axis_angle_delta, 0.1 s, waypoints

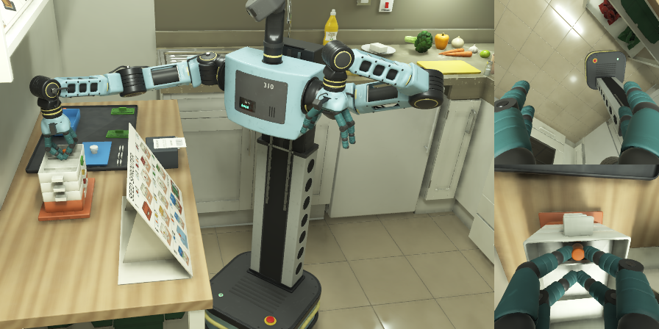R 563 -438 147, -8 7 -99, -68 72 10, 8, tips 19 -10 130, 19 14 130, -19 5 130, -19 -5 130. L 260 310 325, 0 0 -100, -8 -100 0, 112, tips 19 66 131, 19 -66 131, -19 -66 131, -19 66 131. Base. Camera 1446 802 927, -74 -46 -49, -55 83 4

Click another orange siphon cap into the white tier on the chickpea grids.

right position: 0.0 0.0 -0.7; rotation: -0.85 0.50 -0.19 0.2; gripper: 0.0; thumb: 0.0 2.0 -1.1; index: 0.0 -3.4 -2.2; middle: 0.0 -3.1 -2.2; ring: 0.0 3.0 -2.2
left position: 0.1 0.0 0.0; rotation: 0.74 -0.09 0.67 0.2
base: 0.1 0.1 0.0
